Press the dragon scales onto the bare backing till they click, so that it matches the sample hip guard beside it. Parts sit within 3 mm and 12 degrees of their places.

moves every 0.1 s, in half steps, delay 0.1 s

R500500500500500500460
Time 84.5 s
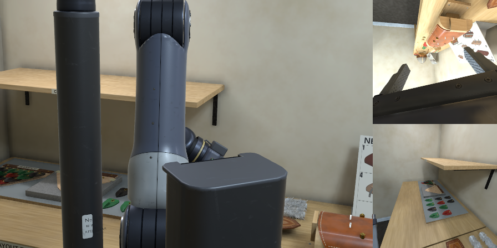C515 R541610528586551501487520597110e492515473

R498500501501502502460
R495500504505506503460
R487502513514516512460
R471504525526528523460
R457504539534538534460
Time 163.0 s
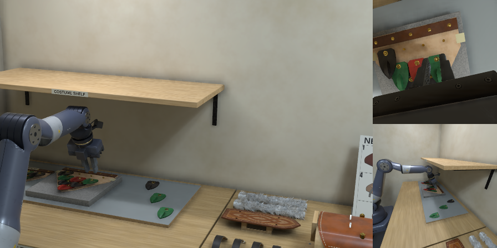C515 R424654657511592537597498477021e396591556

R603498414
R602502417
R601504418
R601506415500502500500
R601506415501504502500
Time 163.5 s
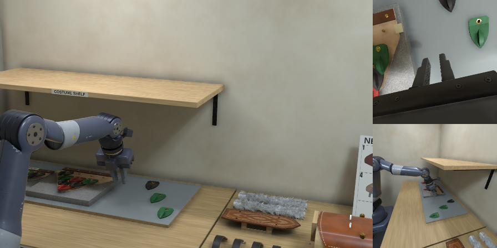C515 R453655635511592538597498477021e403586542

R602510417
R601514418498504501500
R595516420
R582518433500502500500
R563518448
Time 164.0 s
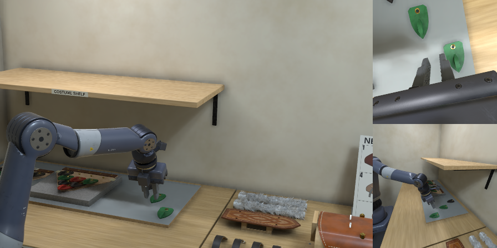C515 R480658613510592538597500474021e411586536

R535518470500502500500
R514516486
R505510496
hold
hold
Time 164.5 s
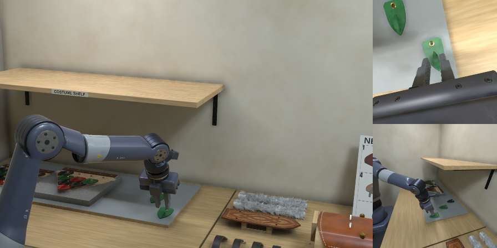C515 R487662607510592538596500473021e416587535

hold
hold
hold
R497500500
R496500501
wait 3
R500506497
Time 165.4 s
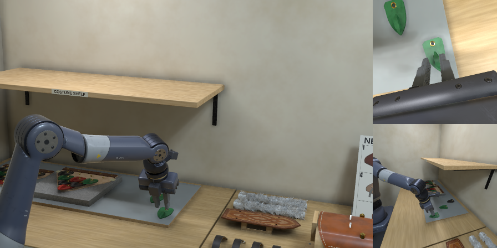C515 R487662607510592538596500473021e416587535

R500516497
R500520500
R500520500
R500518500
R499512498
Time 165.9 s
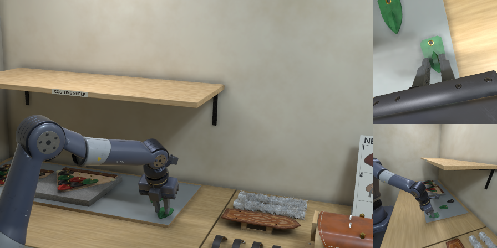C515 R487667607510592538596500473021e417588536

R500506500
hold
hold
R499504498500502500479
hold
R500504500
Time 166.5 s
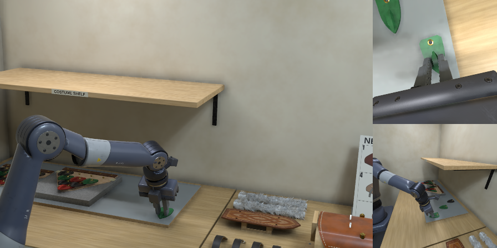C515 R487668607511592538596500473012e417588536

hold
R500498500
R498490501500498500500
R489480509
R470474521
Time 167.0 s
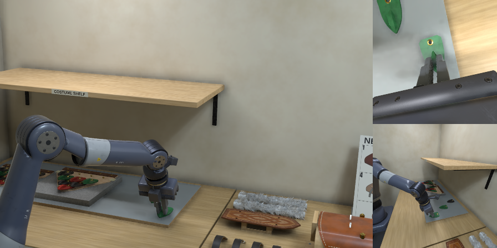C515 R486666608511592538596500473010e416588536

R446472538500498500500
R419470556
R404472568499498498500
R396472574497496500500
R397476576497496500500
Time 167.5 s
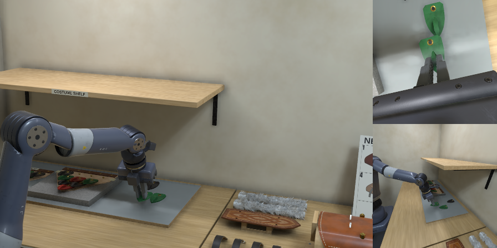C515 R467659622511592537597499475010e408585537

R395478577497496500500
R393480577496496501500
R394482576494498502500
R396488574492500503500
R394492576491502505500
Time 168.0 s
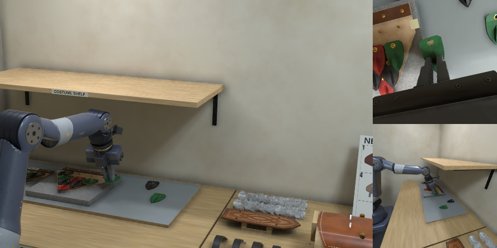C515 R437654643510594532597498477010e401586545

R396498574491504505500
R397502576489506506500
R408504567489508506500
R424506555491508507500
R449508535494506505500
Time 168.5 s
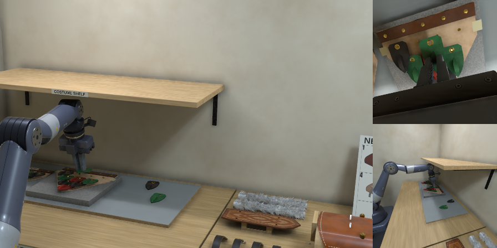C515 R410654662507597522596499472010e395595564

R475510517
R492506503
hold
hold
hold
hold
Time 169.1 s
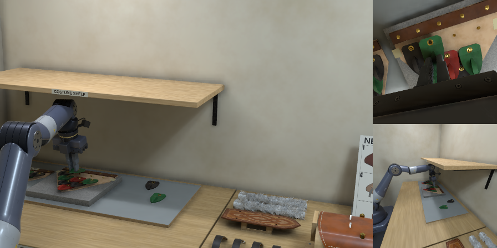C515 R405656666506598520595500470010e393600570

hold
R503498498
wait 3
R500502497498500501500
R500508497
R500510497
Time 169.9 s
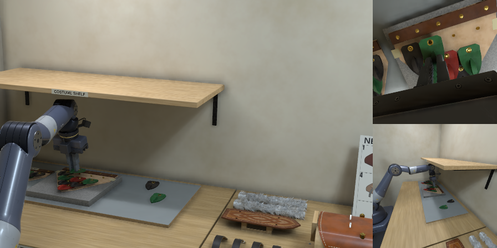C515 R405656666506598519595500470010e393600570

R500508497
R500506497
R500506497
R500506497
R500504497
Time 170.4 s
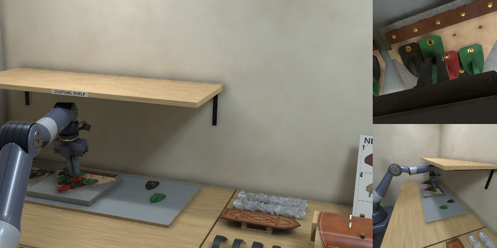C515 R405659666506598519595500470010e393600570

R502502499
hold
hold
R500500497500500500511
hold
hold
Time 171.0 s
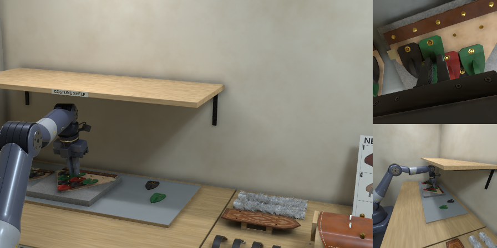C515 R405660666506598519595500470015e393600570

hold
R500498500
R503494508504500499500
R508490519510500497500
R512494531518500494500
R514500537521500494500
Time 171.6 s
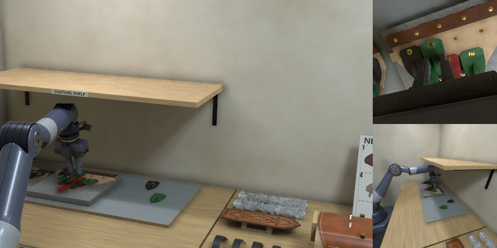C515 R406659668507597523595500470021e393600571

R510502533518500494500
R509506524513500494500
R504510512509500498500
R504514502
R500518497
